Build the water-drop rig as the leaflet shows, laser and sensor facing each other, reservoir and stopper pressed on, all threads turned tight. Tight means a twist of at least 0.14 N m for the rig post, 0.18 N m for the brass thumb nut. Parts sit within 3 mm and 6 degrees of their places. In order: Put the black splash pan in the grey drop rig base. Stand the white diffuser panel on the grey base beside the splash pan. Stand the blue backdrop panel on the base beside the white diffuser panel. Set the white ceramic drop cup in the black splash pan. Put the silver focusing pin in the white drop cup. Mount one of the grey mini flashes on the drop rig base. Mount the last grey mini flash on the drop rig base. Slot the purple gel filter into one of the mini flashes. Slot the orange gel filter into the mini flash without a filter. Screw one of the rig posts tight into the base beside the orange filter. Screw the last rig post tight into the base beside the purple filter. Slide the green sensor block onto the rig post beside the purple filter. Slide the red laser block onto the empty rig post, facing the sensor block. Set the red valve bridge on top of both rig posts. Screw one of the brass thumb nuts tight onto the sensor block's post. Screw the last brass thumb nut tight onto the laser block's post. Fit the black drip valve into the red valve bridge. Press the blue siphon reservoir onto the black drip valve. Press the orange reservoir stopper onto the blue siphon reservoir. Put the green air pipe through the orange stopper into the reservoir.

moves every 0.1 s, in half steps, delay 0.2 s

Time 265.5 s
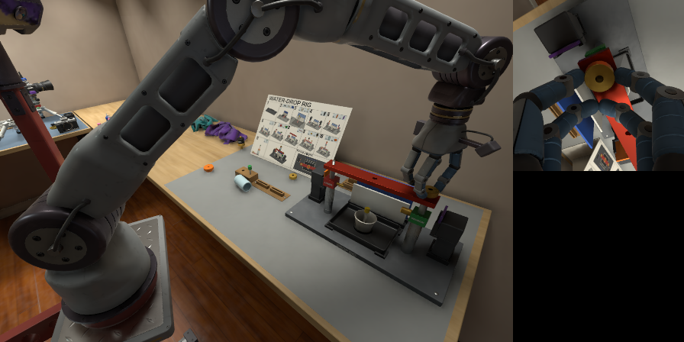C530 R591574361500600500408500462030t518478647i518524647m482507642r482492642e501489342

R498502499500494500500t500494500i500506500m500518504r500484504
R493502496500456500500i500502501m500513503r500488503
R488500492500410500500t500501500i500499500m500507501r500493501
R486498488500384500500i500497500
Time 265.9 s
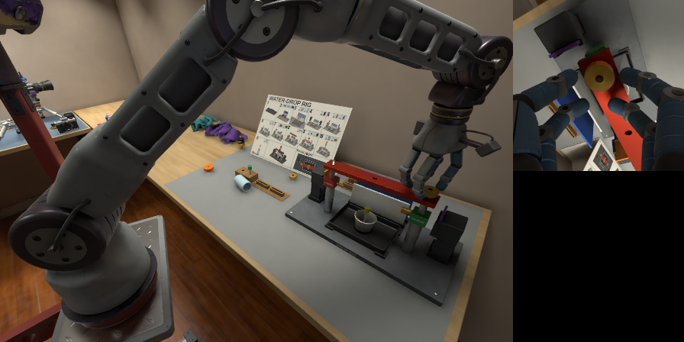C530 R591574361500600500409500458046t518470647i518532646m482524646r482477646e501488342

R487500485498378499500m500502500r500498500
R493500483499376497500
R496500482500376500500
R500500482500376500500
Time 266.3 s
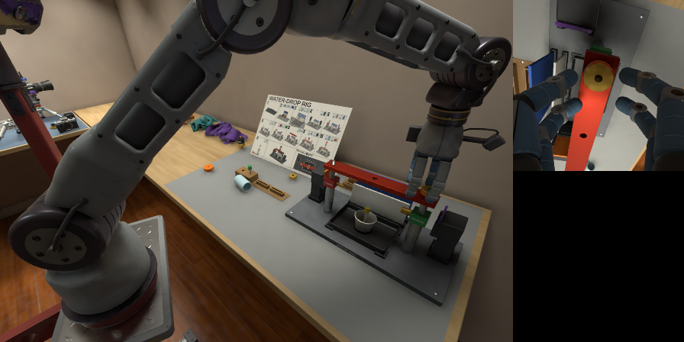C530 R588574358500600500470500405043t518471646i518529647m482528646r482472646e498485340

R504500482498376499500
R509500482498376499500
R512500486498376499500
R514500489498378499500
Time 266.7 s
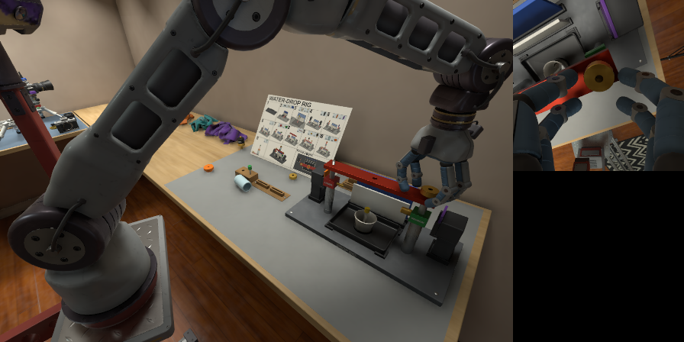C530 R589574354500600500556500417042t518471646i518529647m482529646r482472646e499486339

R515500492498378499500
R518500496500376500500
R521500499500376500500
R518500504498376499500
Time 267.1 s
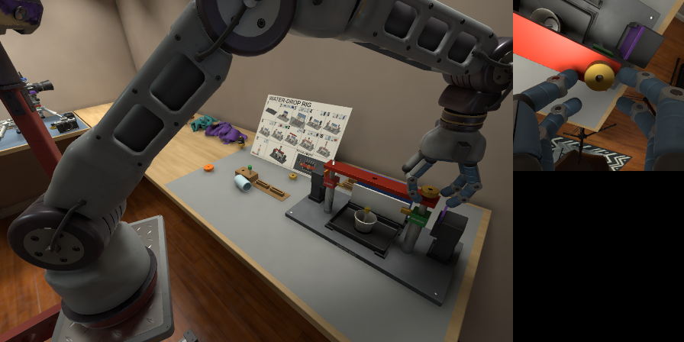C530 R592574352500600500600500491042t518471646i518529647m482529646r482472646e501488338

R516502508498376499500
R514498512498376499500
R513500515498378499500
R507500517498378499500
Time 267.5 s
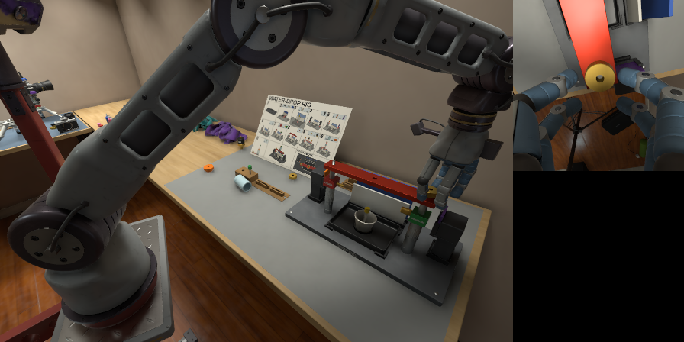C530 R595574353500600500569500572042t518471646i518529647m482529646r482472646e504492339

R504502518500376500500
R500498518500376500500
R497500519498376499500
R492500516498378499500
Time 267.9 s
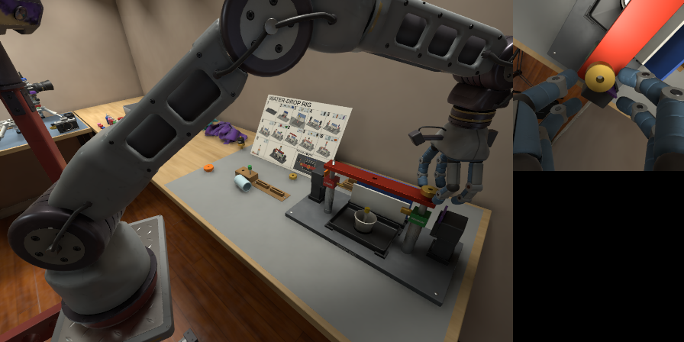C530 R597574357500600501487499599042t518471646i518529647m482529646r482472646e505493340

R488500514498378499500t500501500i500499500m500499500r500501500
R485500513498376499500t500505500i500495500m500496500r500504500
R484500510500382500500t500508500i500492500m500492500r500508500
R489500504500418500500t500510500i500489500m500489500r500510500
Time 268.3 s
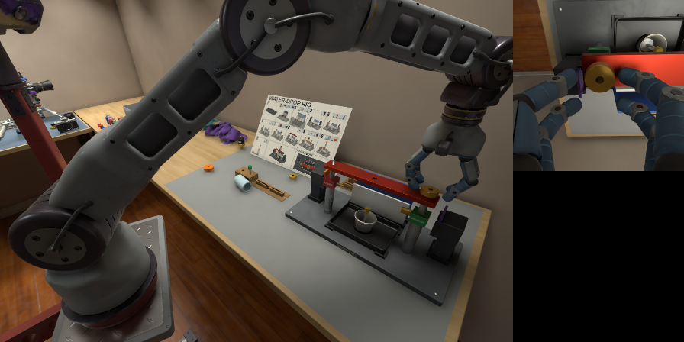C530 R595574360500600500415500552041t518471646i518529647m482528646r482472646e503492342

R496500500500462500500t500511500i500489500m500488500r500511500
Rt500504498i500492497m500494498r500505498
R500500500500498500500t500511494i500480491m500486493r500515493
Rt500519490i500469484m500477487r500523487
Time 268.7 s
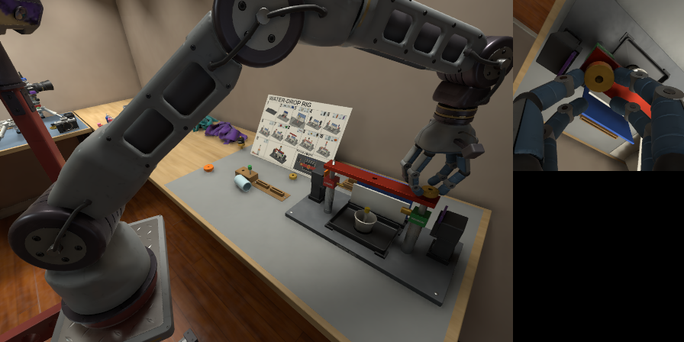C530 R593574361500600500400500506027t518480647i518523648m482517646r482483646e502490342

Rt500520491i500468485m500478489r500522489
R502498501500506500500t500523491i500467485m500484493r500516493
R508498497500546500500
R514498494500592500500
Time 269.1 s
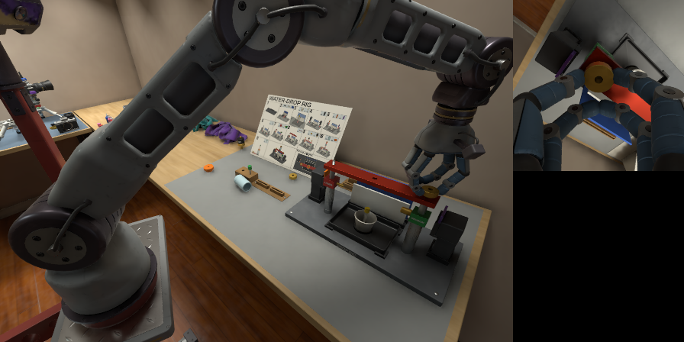C530 R593574361500600500400500506025t518480646i518521646m482505640r482494640e503490342

R516498490500618500500i500466484
R513500487502622501500
R510498485502624501500
R507498481500624500500
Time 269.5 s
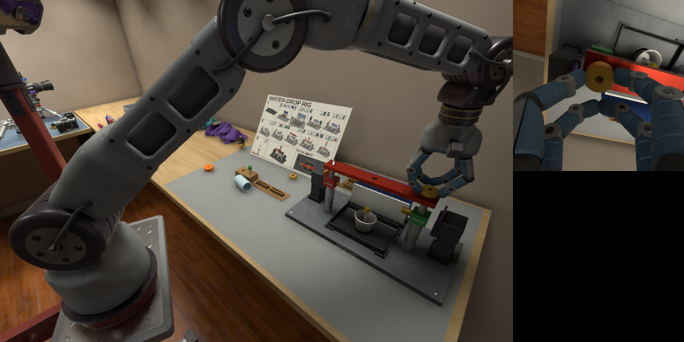C530 R596574360500600500424500565025t518481646i518522646m482505641r482495641e505493341

R503500481500624500500
R498498481502624501500
R496498482502624501500
R491500482502624501500
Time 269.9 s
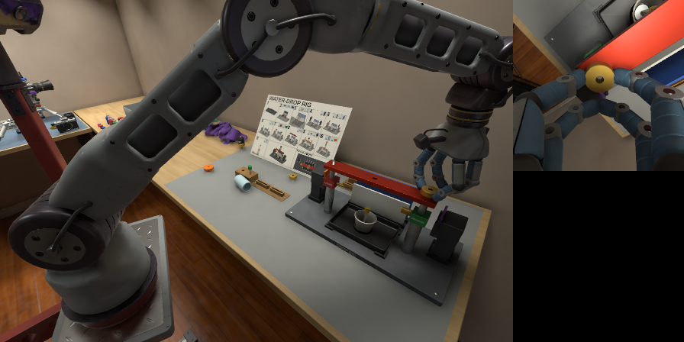C530 R597575356500600500504500600025t518481646i518522646m482505641r482495641e505493340

R487498485502624501500
R484498487502624501500
R484500492501624503500
R482498496502624501500
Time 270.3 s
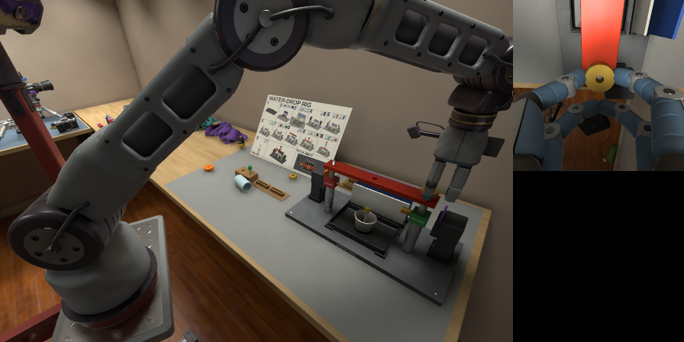C530 R595575353500600500581499559025t518481646i518522647m482505641r482495641e503490338

R482498500500624500500
R482500504500624500500
R482500509502624501500
R485498513502624501500
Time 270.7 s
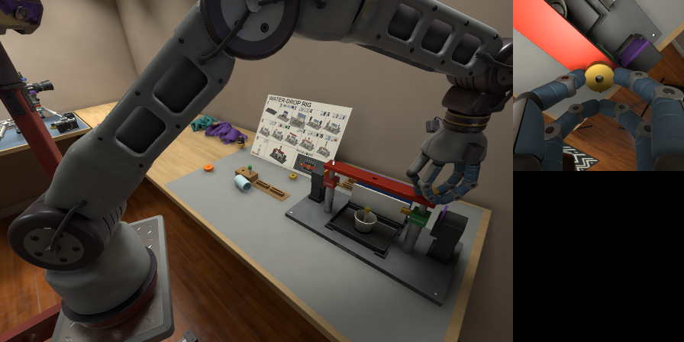C530 R591575352500600500597500474025t518481646i518522646m482505641r482495641e500487338

R488498514502624501500
R492500516502626501500
R496500518502626501500
R500498518500624500500
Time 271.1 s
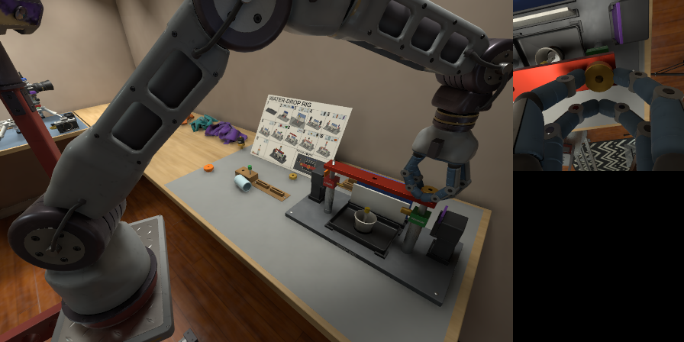C530 R588575355500600500540500408025t518481646i518521646m482505641r482495641e498485339

R504498518500624500500
R509500518502624501500t500518493i500473488m500488494r500512494
R513500515502624501500t500507498i500489497m500495498r500505498
R514500512502618501500t500499500i500500501m500500501r500500501
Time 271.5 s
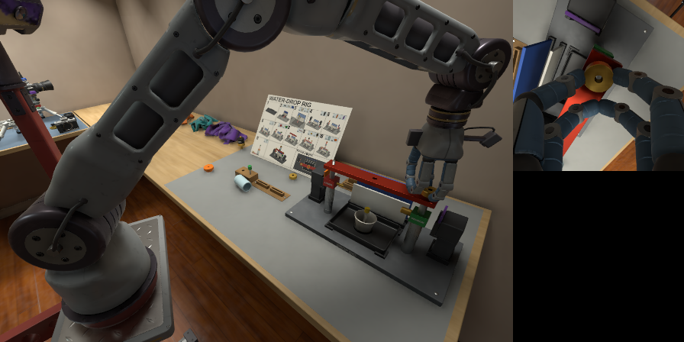C530 R589575359500600500453500412025t518480646i518521646m482505641r482495641e499487341

R511500505500580500500i500501500m500501500r500499500
R504500502500534500500
Rt500499500i500500499m500501499r500499499
Rt500498500i500502500m500502500r500498500
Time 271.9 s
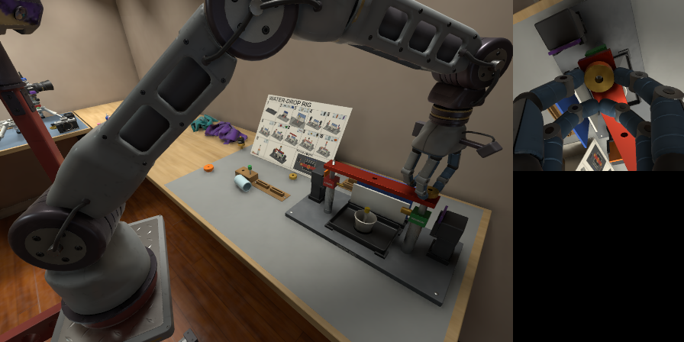C530 R591574361500600500408500461029t518478647i518523647m482507642r482493642e501488342

Rt500494500i500506500m500510502r500490502
Rt500491500i500508500m500517504r500483504
Rt500494500i500506500m500517504r500483504
R500502500t500498500i500502500m500513503r500487503
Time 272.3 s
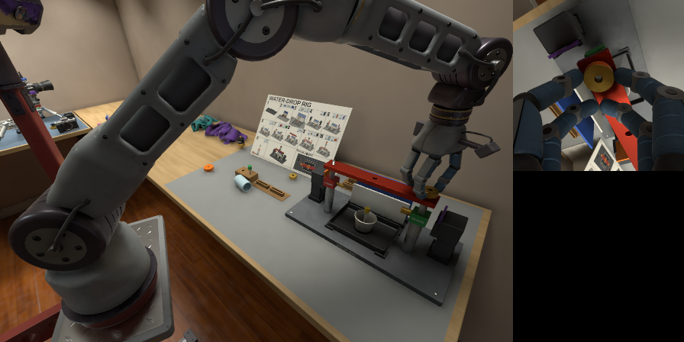C530 R591575361500600500407500462036t518474647i518527647m482512643r482488643e501488342

Ri500499500
Rm500504501r500496501
Rm500502500
hold
